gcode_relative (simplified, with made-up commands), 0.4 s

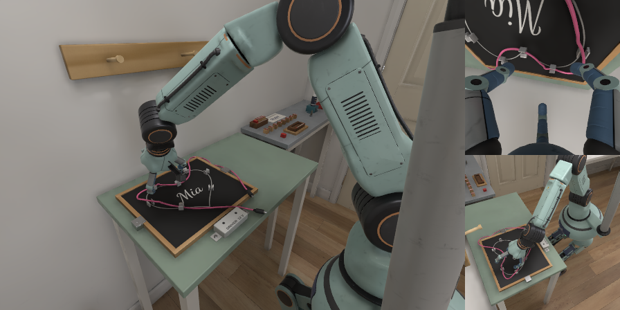R 527 162 868, 47 -20 -86, 45 89 4, 100, tips 0 -58 147, 50 29 147, -50 29 147. Base. Camera -10 448 1271, 56 -66 -50, -75 -66 3

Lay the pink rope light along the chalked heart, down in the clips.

G91 G1 X-3.9 Y-2.6 Z-4.2 A14.4 B4.1 C-34.1 S101.0
